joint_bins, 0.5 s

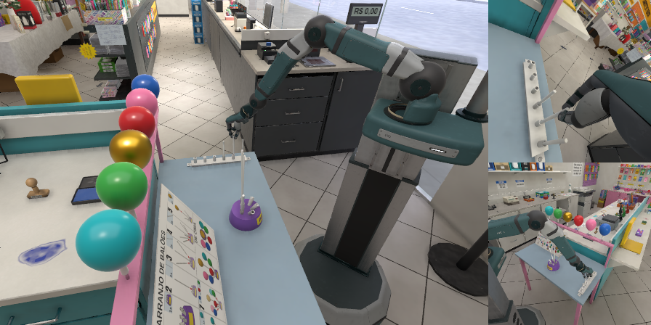R joints 89 68 82 -8 0, 87 -652 10, 0 -1 -100, 2 -100 1, 0, tips 15 36 125, 16 55 126, 6 44 69. Torso joints 829. Base. Camera 978 -18 673, -67 -43 -60, -55 83 3

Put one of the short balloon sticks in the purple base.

111 80 193 110 92 0 129 128 127 128 128 128 128 128 128 128 128 128 128
